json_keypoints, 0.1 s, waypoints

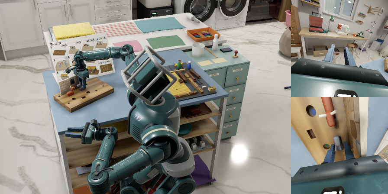R 386 -591 68, 0 -1 -100, 55 -84 0, 28. L 454 13 176, 97 -26 0, -26 -97 -1, 30. Base. Camera 316 1333 1225, -15 -82 -55, -98 18 0
{"right": {"points": [386.5, -590.3, 188.3, 373.2, -571.1, 68.2, 399.5, -611.1, 68.4]}, "left": {"points": [338.5, 43.9, 175.7, 447.9, -11.4, 175.9, 461.0, 37.4, 176.5]}, "base": [0.0, 0.0, 0.000]}

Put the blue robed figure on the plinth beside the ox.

{"right": {"points": [385.9, -590.0, 204.7, 372.7, -570.9, 84.6, 398.9, -610.9, 84.9]}, "left": {"points": [338.2, 43.1, 175.7, 447.6, -12.2, 175.9, 460.6, 36.6, 176.5]}, "base": [-0.1, 0.0, 0.000]}
